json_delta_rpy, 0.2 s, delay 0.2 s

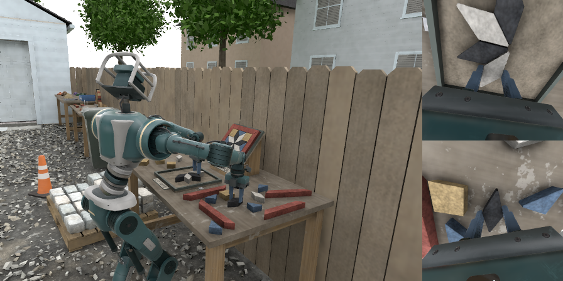R 357 -426 35, 1 0 -100, 18 -98 0, 40. L 463 -44 52, 1 0 -100, 26 97 0, 40. Base. Camera -683 -1189 623, 72 65 -23, 68 -74 3

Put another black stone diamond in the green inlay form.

{"right": {"position": {"x": -0.3, "y": -0.1, "z": -0.1}, "rotation": {"roll": 0.0, "pitch": 0.2, "yaw": 0.0}, "grip": 0.27}, "left": {"position": {"x": 0.1, "y": -0.2, "z": -0.9}, "grip": 0.27}}
